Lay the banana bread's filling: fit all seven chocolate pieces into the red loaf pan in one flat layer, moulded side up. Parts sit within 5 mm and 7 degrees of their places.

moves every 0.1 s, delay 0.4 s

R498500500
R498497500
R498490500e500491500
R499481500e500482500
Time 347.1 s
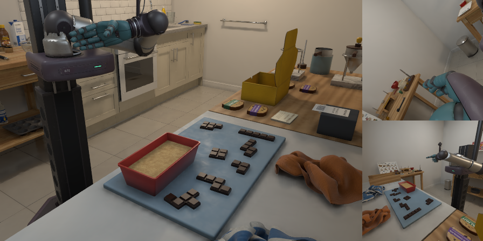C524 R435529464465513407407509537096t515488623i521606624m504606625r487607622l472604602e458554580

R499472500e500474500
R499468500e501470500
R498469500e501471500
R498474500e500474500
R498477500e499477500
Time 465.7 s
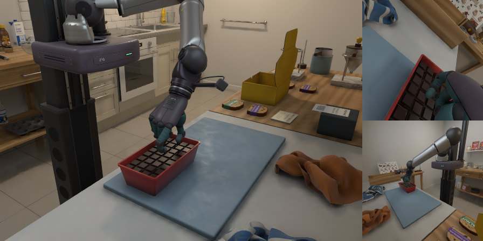C524 R495591415497600502448500415034t516513609i516579608m506544564r490542557l478541552e507498516

Rr499500503
Rm500500501r500500502l500500502
R498498500t499497504i499504507r500500502l500500502
R497487502498496501500t500492512i499514516r500500502
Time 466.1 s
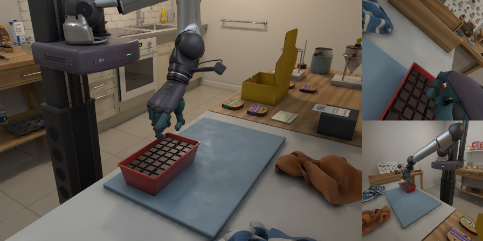C524 R494584415500600500448500415032t516515608i516580609m506544572r490541562l479540556e505492519

R496474505495491502500t500481515i500524513
R492461511491484504500t500478511
R486455517488478505500i501509500l501500501
R482455523486474505500t500492499
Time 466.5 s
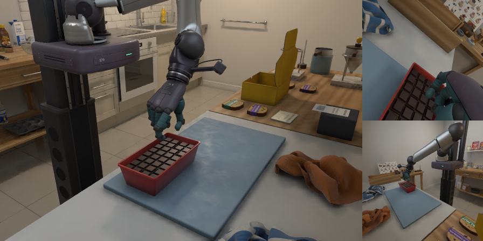C524 R494584415500600500448500415035t515513610i515583614m506544574r490541565l478539559e505492519

R479459525484472504500
R477463527483471503500
R476467527483471502500
R478473524485474501500
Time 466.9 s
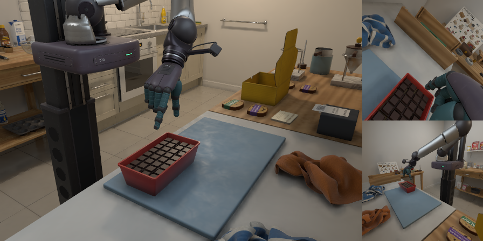C524 R492571418497599489465488407070t516490624i515605624m506544574r490541566l479539559e499485528

R482480519487478500500
R489488512492486499500
hold
hold
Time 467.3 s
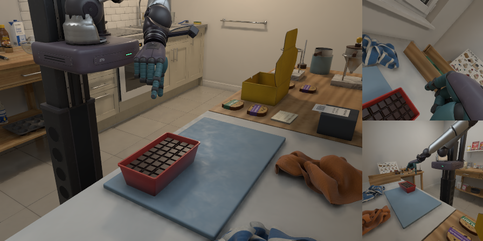C524 R485558427500595469498469405071t516488623i515604624m506544574r490541566l479539560e484469540

hold
hold
hold
hold
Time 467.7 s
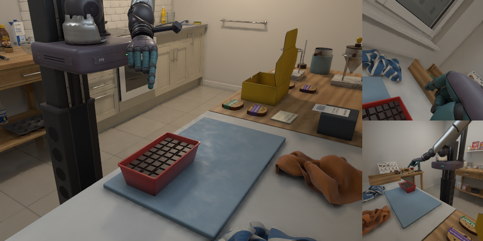C524 R482554431506592461513461409071t516488623i515604624m506544574r490541566l479539560e475458540

hold
hold
hold
hold
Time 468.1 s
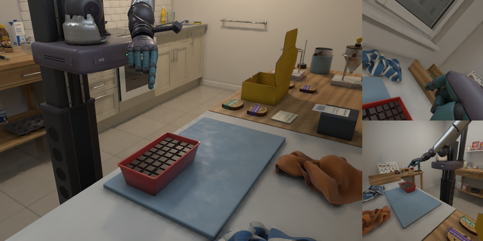C524 R482554431506592461513461409071t516488623i515604624m506544574r490541566l479539560e475458540

hold
hold
hold
hold
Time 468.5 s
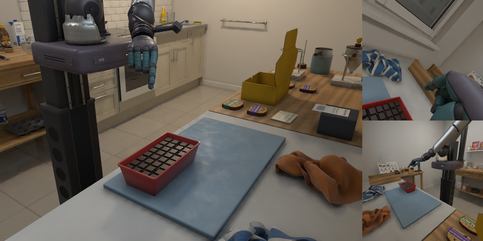C524 R482554431506592461513461409071t516488623i515604624m506544574r490541566l479539560e475458540

done
